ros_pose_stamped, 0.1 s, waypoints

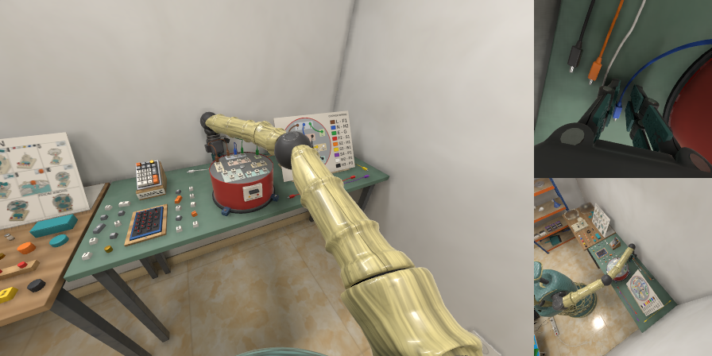R 973 -43 22, -16 -5 -99, -95 -25 16, 20. Base. Head -18 34. Camera 135 -28 494, 79 -26 -56, -31 -95 0
pose: {position: {x: 0.9733, y: -0.0434, z: 0.0216}, orientation: {x: 0.789, y: -0.610, z: -0.048, w: 0.066}}
gripper: {position: 0.0197}
base: {forward: 0.0000, left: 0.0000, turn_left: 0.000}
head: {pan: -0.313, tilt: 0.593}

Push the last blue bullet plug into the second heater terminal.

pose: {position: {x: 0.9733, y: -0.0434, z: 0.0217}, orientation: {x: 0.792, y: -0.606, z: -0.049, w: 0.061}}
gripper: {position: 0.0116}
base: {forward: 0.0001, left: 0.0000, turn_left: 0.000}
head: {pan: -0.306, tilt: 0.596}
